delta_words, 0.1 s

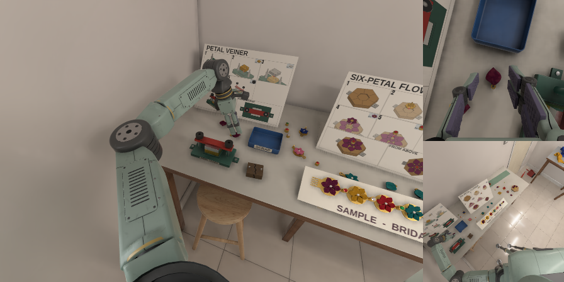R 102 509 606, 36 93 -5, -14 0 -99, 49. Base. Camera 568, 0 70 71, 100 0 0

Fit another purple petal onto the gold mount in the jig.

R right 1 down 4 tipaway 0 B500500500
